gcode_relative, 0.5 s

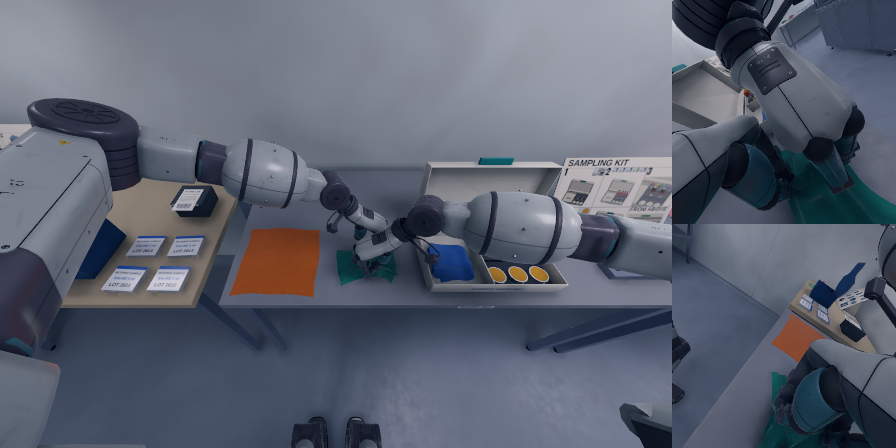R 472 -99 54, 0 0 -100, 1 100 0, 0, tips 19 47 154, 28 63 155, 6 63 154. L 561 -106 56, 1 -1 -100, 0 100 -1, 0, tips 20 -48 154, 31 -62 155, 6 -62 153. Base. Head 0 50. Camera 136 0 670, 64 0 -77, 0 -100 0

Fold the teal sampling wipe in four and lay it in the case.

T1 G91 G1 X0.1 Y-2.3 Z26.2 A0.0 B0.0 C0.3 S0.0
T2 G91 G1 X0.1 Y-1.9 Z25.6
